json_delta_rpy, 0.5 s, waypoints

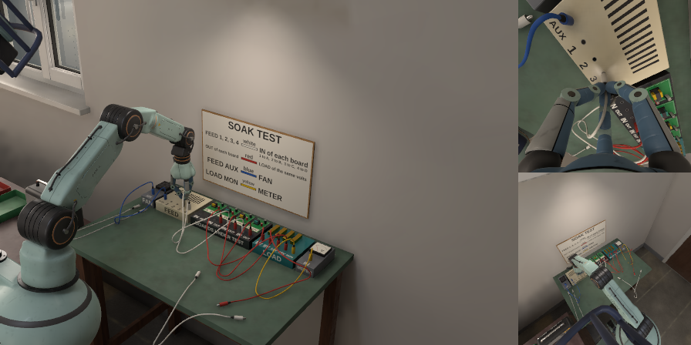R 601 80 94, 1 1 -100, 50 -87 0, 1, tips 0 -7 146, 8 6 148, -7 5 146. Base. Camera -757 -1201 1131, 74 51 -45, 58 -81 3

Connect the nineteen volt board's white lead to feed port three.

{"arm": {"position": {"x": 2.1, "y": 7.3, "z": -1.9}, "grip": 0.00, "thumb": {"thumb_x": 0.0, "thumb_y": 7.9, "thumb_z": -4.0}, "index": {"index_x": -9.1, "index_y": -6.4, "index_z": -5.1}, "middle": {"middle_x": 1.6, "middle_y": -1.7, "middle_z": -1.0}}, "base": {"forward": 0.0, "left": -0.3, "turn_left": 0.0}}
